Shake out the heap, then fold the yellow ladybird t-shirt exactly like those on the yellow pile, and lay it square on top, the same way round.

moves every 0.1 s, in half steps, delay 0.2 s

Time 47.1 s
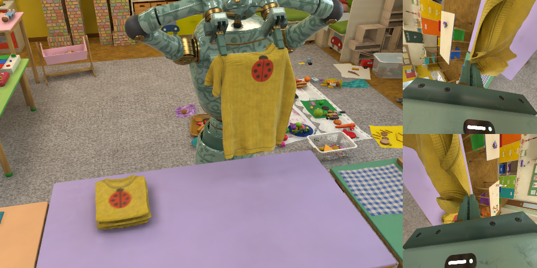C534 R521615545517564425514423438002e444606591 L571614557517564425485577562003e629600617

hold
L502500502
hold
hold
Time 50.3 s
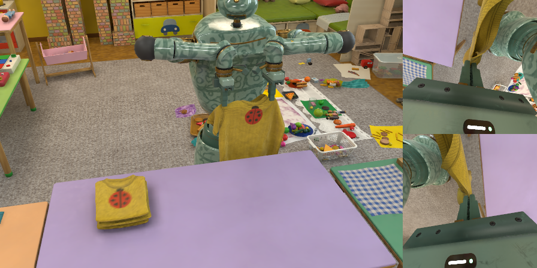C534 R526682579502600491523491403002e453621577 L576682591502600492478508597003e646629610

hold
hold
hold
hold
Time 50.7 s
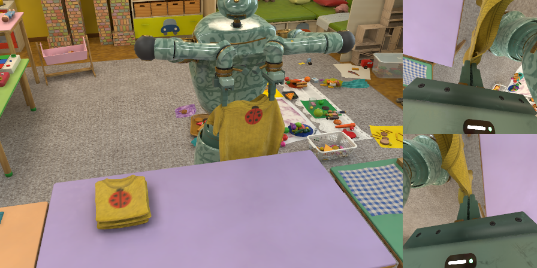C534 R526682579502600491523491403002e453621577 L576682591502600492478508597003e646629610

hold
hold
hold
hold
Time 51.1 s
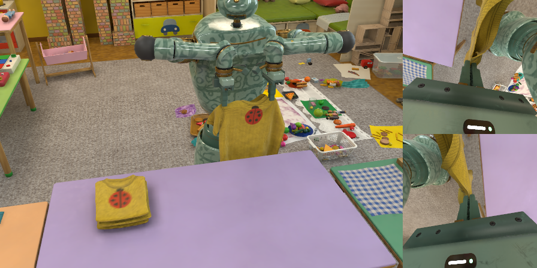C534 R526682579502600491523491403002e453621577 L576682591502600492478508597003e646629610

hold
hold
hold
hold
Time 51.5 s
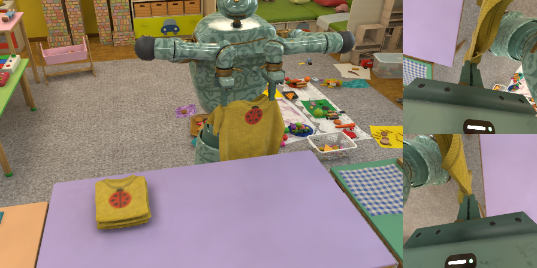C534 R526682579502600491523491403002e453621577 L576682591502600492478508597003e646629610

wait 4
R500504500 L502504502
R500516500e500506498 L502516500e501486504
R500532500e502522492 L500532498e500486502
R500546498502500500500e503536486 L500546498502500500500e498498498
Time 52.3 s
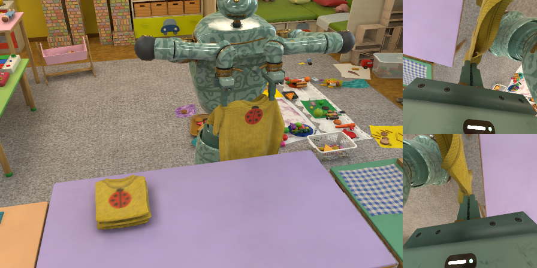C534 R526683579502600491523491403002e453622577 L576683591502600492478509597003e646628610

R498550498e503536486 L500550500e499504494
R500544502e502528490 L500542502e499504496
R499532504e502520492 L499530504498500500500e498502500
R499516504e500510498 L499516504e496494501
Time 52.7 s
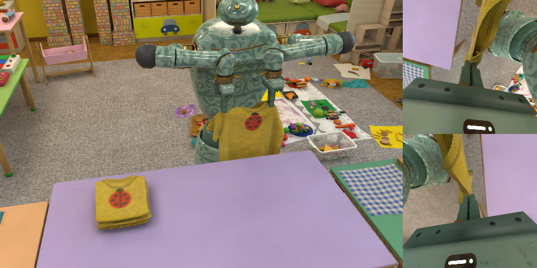C534 R526692579502600492523492403002e454630574 L576692590502600492478508597003e645630609

R498504502498500500500 L499504504e497488505
R497498504 Le495486505
hold
hold
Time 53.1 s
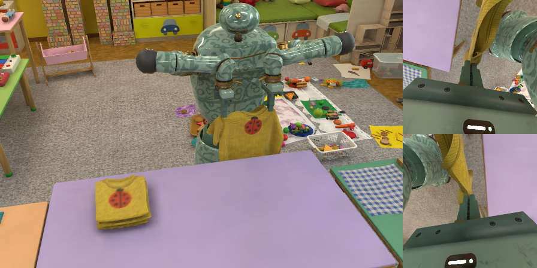C534 R526695579503600491523491403002e454631573 L576695591502600491477509597003e645629609

hold
hold
B502495500
B507484500
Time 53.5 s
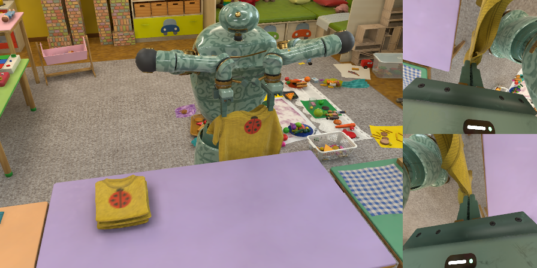C534 R526695579502600491523491403002e454631573 L576695591502600492477508597003e645629609

B512472501
B516463501
B517461501
B516463502
